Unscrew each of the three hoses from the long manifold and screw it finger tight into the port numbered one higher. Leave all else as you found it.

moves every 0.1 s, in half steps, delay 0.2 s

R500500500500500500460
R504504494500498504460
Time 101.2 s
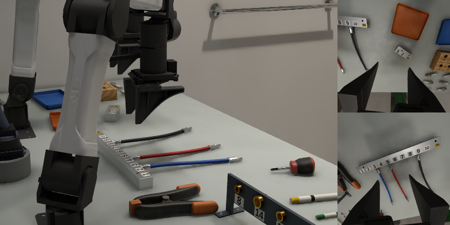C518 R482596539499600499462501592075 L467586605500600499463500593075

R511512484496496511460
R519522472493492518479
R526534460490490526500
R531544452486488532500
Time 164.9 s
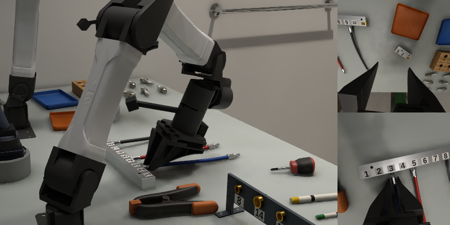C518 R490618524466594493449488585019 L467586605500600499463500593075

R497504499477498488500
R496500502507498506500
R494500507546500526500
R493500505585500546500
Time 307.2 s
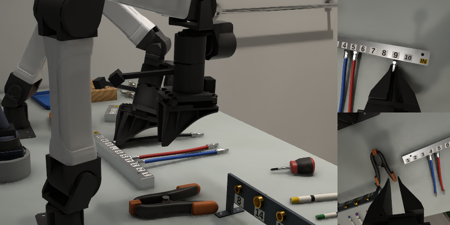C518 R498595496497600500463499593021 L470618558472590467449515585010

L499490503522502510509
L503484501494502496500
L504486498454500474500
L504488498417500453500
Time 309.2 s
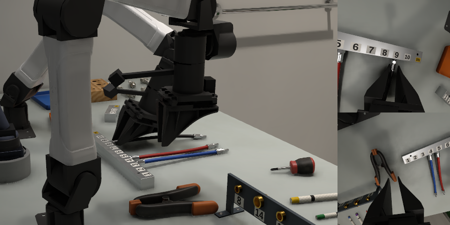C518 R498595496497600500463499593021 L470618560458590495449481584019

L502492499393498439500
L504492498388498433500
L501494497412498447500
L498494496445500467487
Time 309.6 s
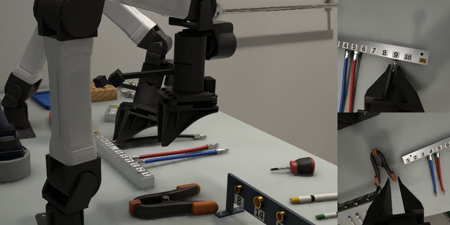C518 R498595496497600500463499593021 L470617559481586453450533580019

L499500498479500487500
L498506501510500502500
L497510503547500523500
L499510507584502544500
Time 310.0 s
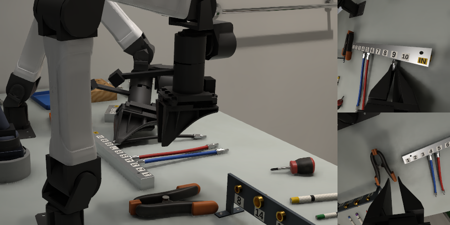C518 R498595496497600500463499593021 L471617558495570429459563566010

L497508508611502561500
L495506509615502564500
L497502508592502547500
L499500507558502529510
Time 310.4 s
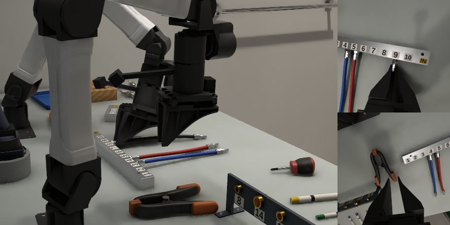C518 R498595496497600500463499593021 L470618558473590467448515584010

L499490503522502510509
L502482499493502494500
L505486496454500474500
L506488498417500453500
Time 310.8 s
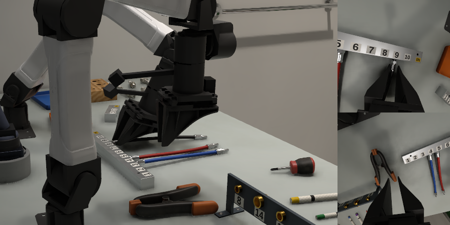C518 R498595496497600500463499593021 L470618559457590495449480584019

L504490500393498439500
L504492498389498435500
L500492496414500448500
L497492497442500466487
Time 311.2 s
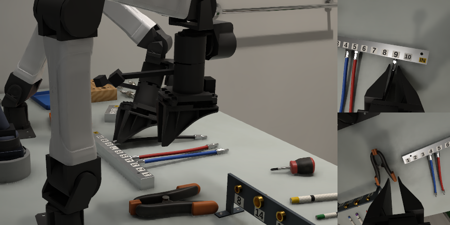C518 R498595496497600500463499593021 L471617559481586453450533580019

L500492500470498480500
L499490498
hold
hold
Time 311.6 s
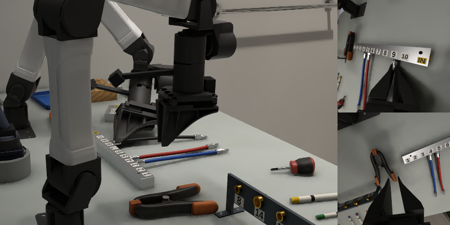C518 R498595496497600500463499593021 L471617559496569428460565564010

hold
L497500499501500502500
L498508501512500508500
L501510506538500523500
L505510511568500536500
L503508512588502547500
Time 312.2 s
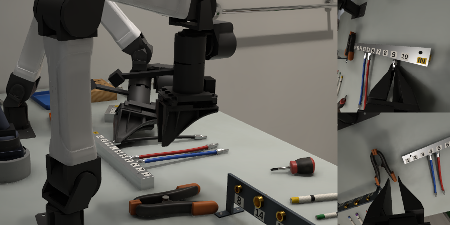C518 R498595496497600500463499593021 L470617558496570428460565565010

L504504514590502548500
L503502512573500538500
L502500510547500523510
L501494506521500508509
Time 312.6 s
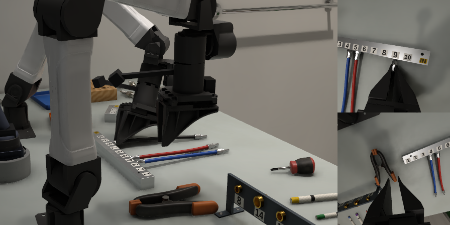C518 R498595496497600500463499593021 L471618559476589462450522583010

L503488501497500497500
L504490498465500480500
L505492496436500462500
L498492496417498453500
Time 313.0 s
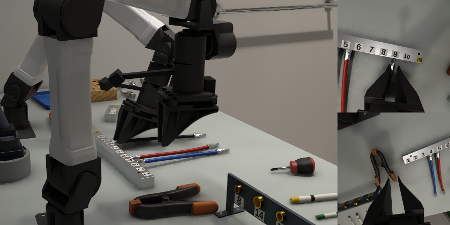C518 R498595496497600500463499593021 L471617560467592478448502586019

L499494492412498448500
L497494493430498458500
L496496495456500473487
L497500499484500489500
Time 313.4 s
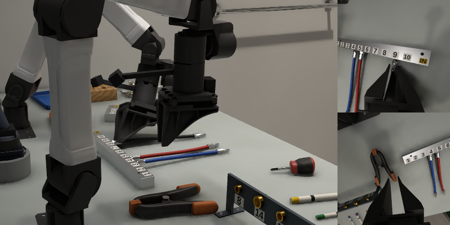C518 R498595496497600500463499593021 L471617559488580441454547575019

L500506500505500502500
L500508504534500518500
L502506510565500535500
L505506511587500545500
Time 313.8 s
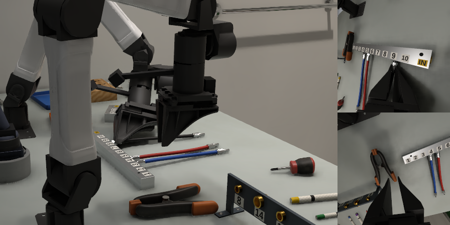C518 R498595496497600500463499593021 L470618558495570429459564566010

L503504512592500547500
L502502510572500536500
L503498507547500523510
L504490505518500507509
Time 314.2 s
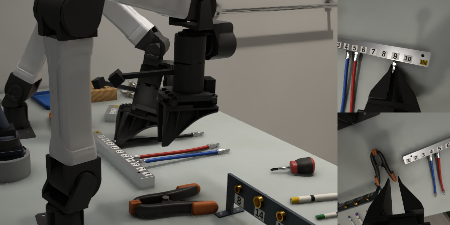C518 R498595496497600500463499593021 L470618559476589462450521584010

L504484500496500495500
L506488498465500480500
L505488496434500463500
L500490496417498453500
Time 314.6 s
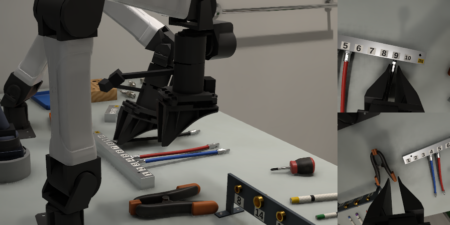C518 R498595496497600500463499593021 L470618560467592478449502586019

L497492493412498448500
L497494493432498459500
L496494495456500473487
L497494499477500486500
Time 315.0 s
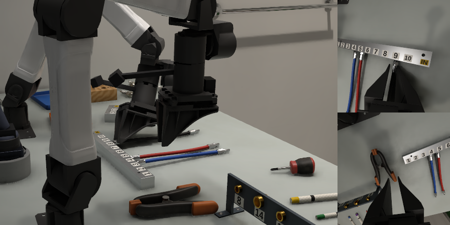C518 R498595496497600500463499593021 L471617559488580441454548575019

hold
hold
hold
hold
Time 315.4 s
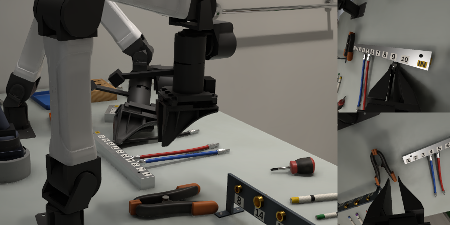C518 R498595496497600500463499593021 L471618558496569427460565564012

L501500497502500499500
L506506498511500504500
L507508501534500518500
L507508506562500532500
L508508509579500542500
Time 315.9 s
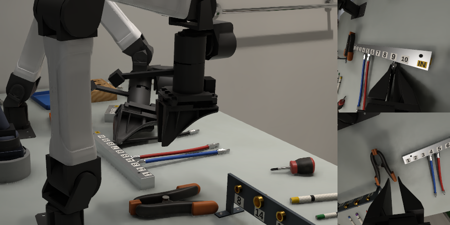C518 R498595496497600500463499593021 L470618558495569428460565565012

L509504511587500545500
L510500513587500545500
L510498513584500544500
L504498509564500533500
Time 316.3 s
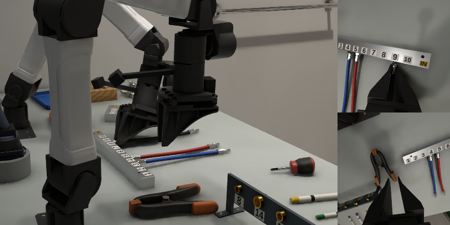C518 R498595496497600500463499593021 L471618559477588460450525583012

L500500504543500523500
L496500502
L497502499509500507500
hold
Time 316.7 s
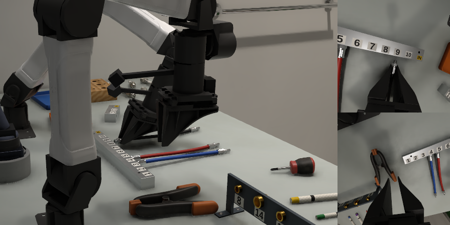C518 R498595496497600500463499593021 L472618561458591496449481584012

hold
L499502498
L499502503
L499502509501502502500
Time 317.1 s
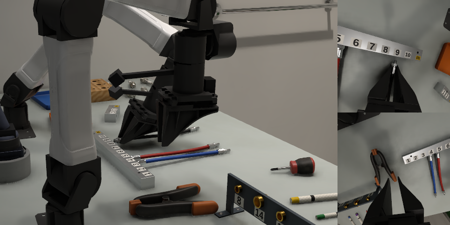C518 R498595496497600500463499593021 L472618561457590499449477583012

L497500514
L491500524498502501500
L487498530496502500500
L484494529
L487488521496502495500
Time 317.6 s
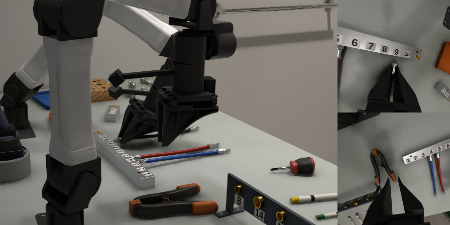C518 R498595496497600500463499593021 L472618562456590499450477584012

L490488513
L492490508
hold
hold
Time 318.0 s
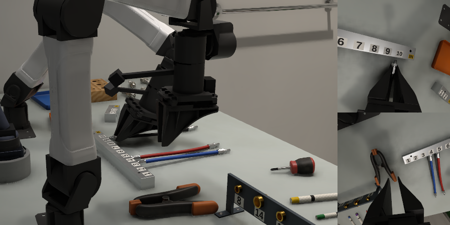C518 R498595496497600500463499593021 L469618566456590497451479585012

L500494504
hold
hold
hold
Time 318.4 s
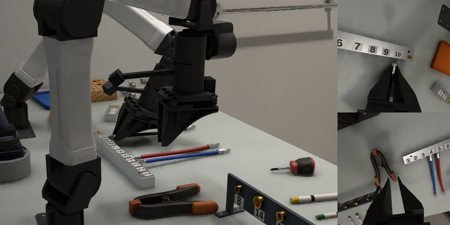C518 R498595496497600500463499593021 L468618566456590497451479585012

L496502502500500500507
L492506501500502504500
L493508503
L494508502500502504507
